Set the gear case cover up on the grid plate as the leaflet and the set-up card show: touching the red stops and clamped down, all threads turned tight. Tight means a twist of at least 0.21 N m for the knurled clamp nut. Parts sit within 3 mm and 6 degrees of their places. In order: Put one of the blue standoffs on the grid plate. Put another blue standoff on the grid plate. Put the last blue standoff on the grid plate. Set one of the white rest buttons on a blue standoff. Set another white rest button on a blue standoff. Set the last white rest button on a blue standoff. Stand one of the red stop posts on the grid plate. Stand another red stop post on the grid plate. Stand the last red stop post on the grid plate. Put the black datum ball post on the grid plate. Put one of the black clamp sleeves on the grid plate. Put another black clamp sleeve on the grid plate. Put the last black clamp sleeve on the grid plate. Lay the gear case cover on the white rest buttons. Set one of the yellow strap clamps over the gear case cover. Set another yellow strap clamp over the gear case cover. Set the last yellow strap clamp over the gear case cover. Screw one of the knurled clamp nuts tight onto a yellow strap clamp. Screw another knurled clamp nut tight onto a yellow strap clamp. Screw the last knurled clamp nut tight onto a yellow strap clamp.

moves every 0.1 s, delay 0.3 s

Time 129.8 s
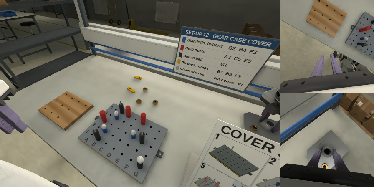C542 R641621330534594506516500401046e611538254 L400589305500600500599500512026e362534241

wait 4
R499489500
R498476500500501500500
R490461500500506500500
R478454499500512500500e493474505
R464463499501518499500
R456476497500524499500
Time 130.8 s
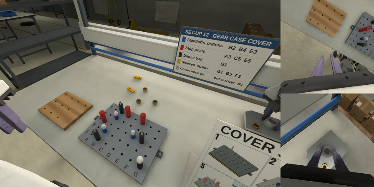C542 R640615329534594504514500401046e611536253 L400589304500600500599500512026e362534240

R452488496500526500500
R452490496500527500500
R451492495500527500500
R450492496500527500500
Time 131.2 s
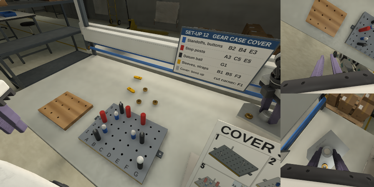C542 R625603328534594494483500401046e607527257 L400589305500600500599500512026e362534240

R450493496500527500500
R450493497500527500500
R450493497500526500500
R450493496500526499500
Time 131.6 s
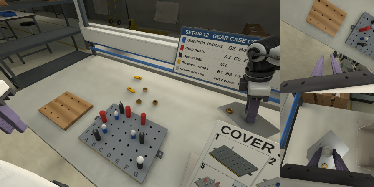C542 R603601326528594481444499417046e598527265 L400589305500600500599500512026e362534240

R449493496500527499500
R449493497500527500500
R450492497500527500500
R450492498500527500500e483498506
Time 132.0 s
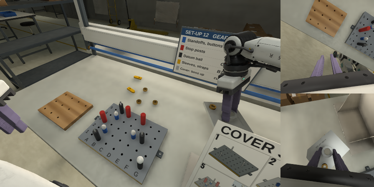C542 R581599325518594471416500446046e588527271 L400589305500600500599500512026e362534240

R450493498500526500500e484497505
R450493498500526500500e486498505
R449492498500527500500e488496503
R449492499500527500500
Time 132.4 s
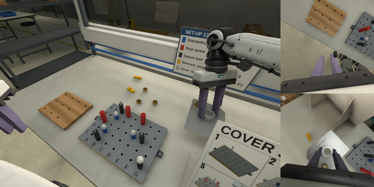C542 R559597324505594466401500485046e580528275 L400589305500600500599500512026e362534240

R450492499500527500500
R450493499500527500500
R450493499500527500500
R450493499500526501500
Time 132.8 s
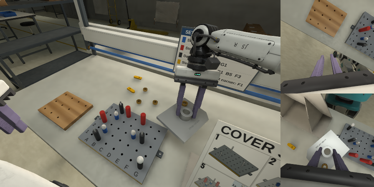C542 R537594323491594467404500526046e575526277 L400589305500600500599500512026e362534240

R450492500500526501500
R450492500499527501500
R450492500499527500500
R451493501500527500500
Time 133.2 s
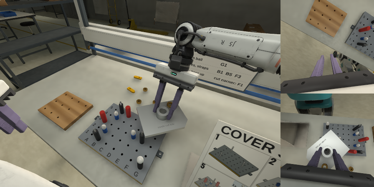C542 R515592323479594474422500563046e571525278 L400589305500600500599500512026e362534240

R452492501500527500500
R454493500500526501500
R461497500500522501500
R471503500500516501500
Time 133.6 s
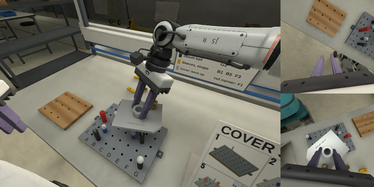C542 R493590323470594485455500589046e565521278 L400589305500600500599500512026e362534240

R485510501500509500500
R496515501500503500500
R500510501
hold
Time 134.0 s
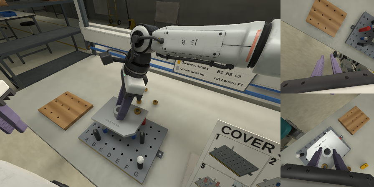C542 R477591323466594494483500599046e557518278 L400589305500600500599500512026e362534240

hold
hold
hold
hold
hold
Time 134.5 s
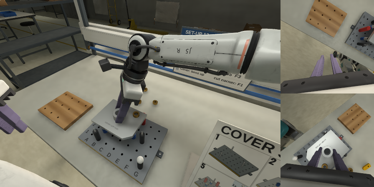C542 R476595324466594495484500599046e556520279 L400589305500600500599500512026e362534240

R501504499
R501511499
R501515500500501500500
R500513500
R500509500
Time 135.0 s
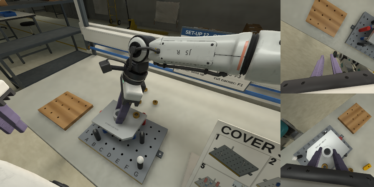C542 R477598323466594494484500599046e556521279 L400589305500600500599500512026e362534240

R500506501
hold
hold
hold
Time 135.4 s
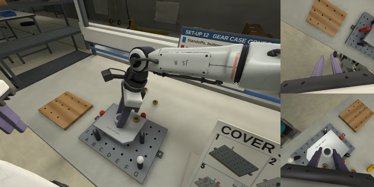C542 R477604324466594495485500599046e556524280 L400589305500600500599500512026e362534240

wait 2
R499497501
R499497503
R498498503
R499498502500500501500
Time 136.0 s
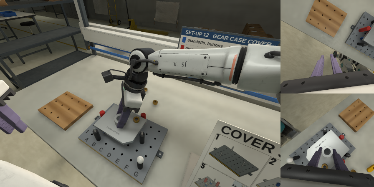C542 R477604324466594495485500599046e555524280 L400589305500600500599500512026e362534240

R500498501
R500499500
R500500500
R500502500500500500510
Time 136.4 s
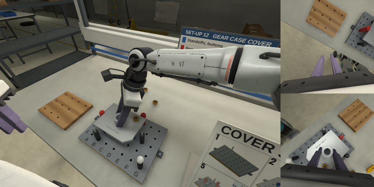C542 R476604325466594495484500599046e554525280 L400589305500600500599500512026e362534240

R500501500500500500506
hold
hold
hold
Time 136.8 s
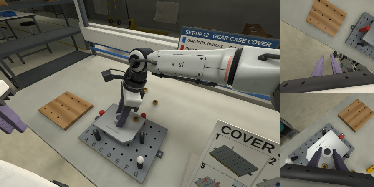C542 R476604325466594495485500599046e554525280 L400589305500600500599500512026e362534240

hold
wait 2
R500488500
R501473500
R506457499500501499500
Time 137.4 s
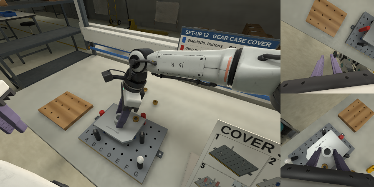C542 R476605325466594495485500599052e554526280 L400589305500600500599500512026e362534240

R514449498500502499500
R530460497500506498500e523468487
R546478496500510496485e533472485
R557497495500512495500
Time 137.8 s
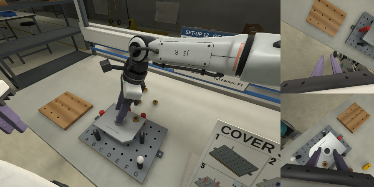C542 R477594325466594495485500599052e555520279 L400589305500600500599500512026e362534240

R563512494500512495500
R564519494499512495500
R564520494499513494500
R563520494498513494500
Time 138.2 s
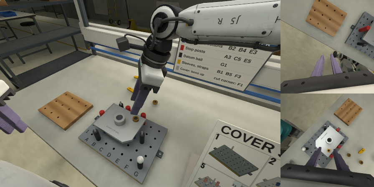C542 R495583323471596500499499600052e569508273 L400589305500600500599500512026e362534241

R563519494498513494500
R564519494498513494500
R563519493498513495500
R563519493498513495500
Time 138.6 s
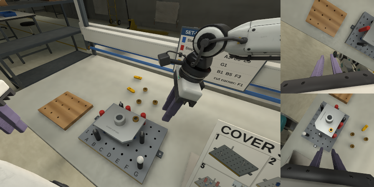C542 R523591321478598504518500598037e587506264 L400589305501600500599499512026e362534241

R563519493498512494500
R563519493497512494500
R563519493497513495500
R564519493497513495500e522516484
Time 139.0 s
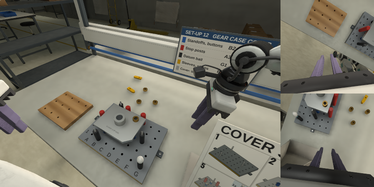C542 R555601317487599505540500592037e602507254 L400589305500600500599500512026e362534240

R562519492497513495500e524525484
R554519493497511496500e519524487
R544520495498509496500e514523491
R526522497499505497500e508519497
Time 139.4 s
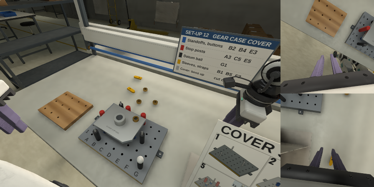C542 R583609314495600503557501582037e612515246 L400589305500600500599500512026e362534240

R510522499
R501513501
R499504500
hold
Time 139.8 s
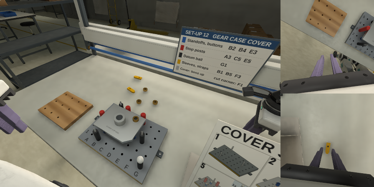C542 R598619312499600500565501576037e615523245 L400589305500600500599500512026e362534240

hold
hold
hold
hold
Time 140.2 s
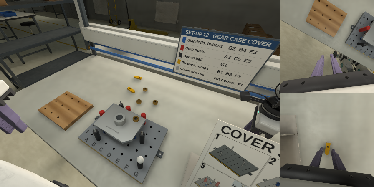C542 R598621312500600500565500576037e615524245 L400589305500600500599500512026e362534241

R500507501
R500513501
R500513501
R500510500
hold
R500502500
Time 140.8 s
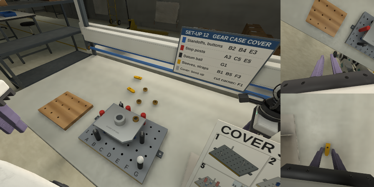C542 R598624312500600500565500576037e615526246 L400589305500600500599500512026e362534240

hold
R500500500500500500463
hold
hold
hold
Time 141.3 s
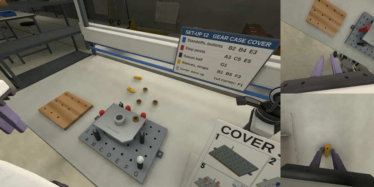C542 R598626312500600500565500576037e615526246 L400589305500600500599500512026e362534240

hold
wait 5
R499489500500499500500
R496478500500496500500
R486476500500487500500
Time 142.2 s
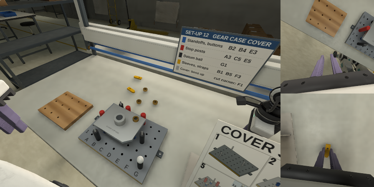C542 R598626312500600500565500576019e615526246 L400589305500600500599500512026e362534241

R475481500500477500500
R466486500500469500500
R461489500499464500500
R460490500499462500500
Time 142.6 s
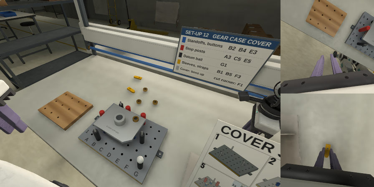C542 R594618312500600501554500584019e615522246 L400589305500600500599500512026e362534241

R460490500500462500500
R460491500500462500500e487493513
R460491500500462500500
R459490500500463501500
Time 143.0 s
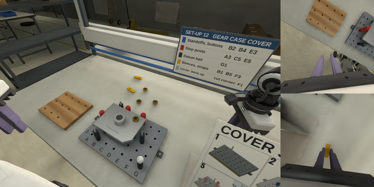C542 R577613312500600500502500600019e610520251 L400589305500600500599500512026e362534240

R459490500500463501500
R460490500500462501500
R460490500500462500500
R459491500500463500500
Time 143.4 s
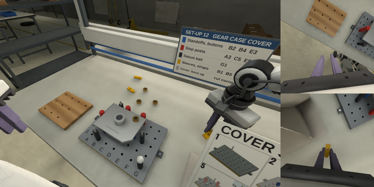C542 R560609312500600500447500585019e603518258 L400589305500600500599500512026e362534241

R459491500500463500500
R460490500500462501500
R460490500500462501500e476498515
R460490500500463500500
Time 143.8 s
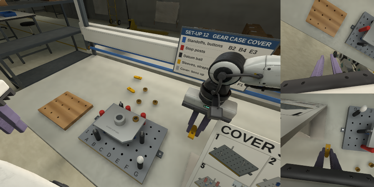C542 R544605312501600500412500548019e597518263 L400589305500600500599500512026e362534241

R460490501500463500500
R460491500500462501500
R460491500500462501500
R460490500501462500500
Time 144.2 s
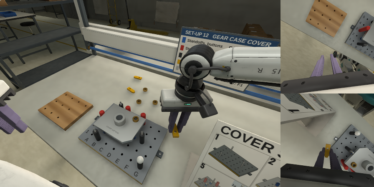C542 R524600312501600500401501486019e583518272 L400589305500600500599500512026e362534241

R461491501501463500500
R467496501500469501500
R475502500500477501500
R486510500500486500500
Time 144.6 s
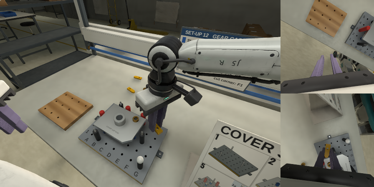C542 R506596312500600500425500433019e569519277 L400589305500600500599500512026e362534240

R494516500
R499513500500499501500
hold
hold
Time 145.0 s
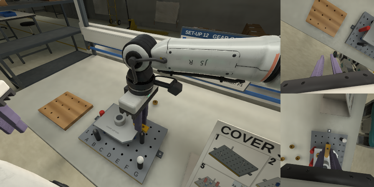C542 R497598312500600500449500414019e563523279 L400589305500600500599500512026e362534241

hold
hold
hold
hold
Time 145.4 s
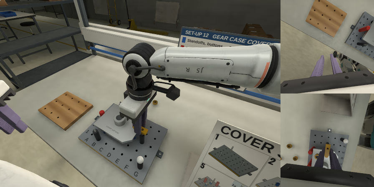C542 R497601312499600500449500414019e564524279 L400589305500600500599500512026e362534240

R499501500
R499502501
R499503501
R499504500
R500505500
R500505500
R500504500
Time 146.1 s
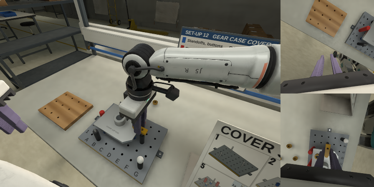C542 R496601313499600500449499414019e563524279 L400589305500600500599500512026e362534240

R500504500
R500505500
R500505500
R500504500
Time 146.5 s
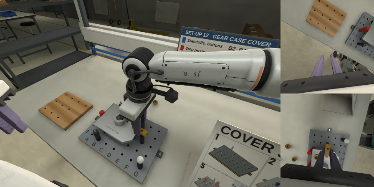C542 R496603313499600500449499414019e563525280 L400589305500600500599500512026e362534240

R500504500
R500504500501500500510
R500502500501500500508
hold
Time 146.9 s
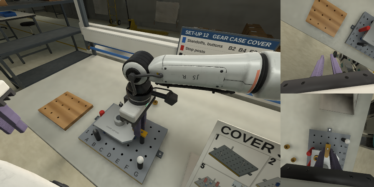C542 R496606313500600500449500414019e563526280 L400589305500600500599500512026e362534240

hold
hold
hold
hold
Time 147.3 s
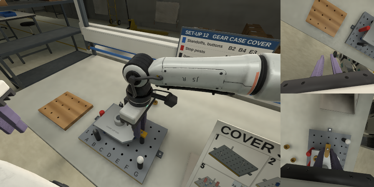C542 R496606313500600501449500414030e563526280 L400589305500600500599500512026e362534240

hold
R500488500
R502476500
R513473502
R528476505
R545481508
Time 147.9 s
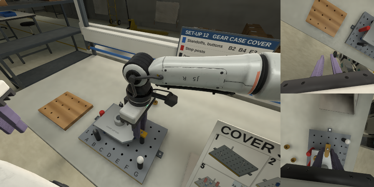C542 R496603313499600501449500414027e564524279 L400589305500600500599500512026e362534240

R557486510
R561488511499500499500
R562488511
R561488511e534496480
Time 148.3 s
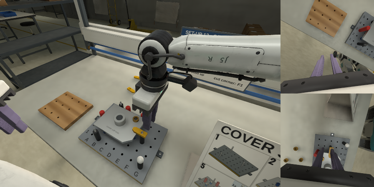C542 R512593315499600501449500414027e578520274 L400589305500600500599500512026e362534240

R561488510e531495479
R557489510
R549492509
R533501506
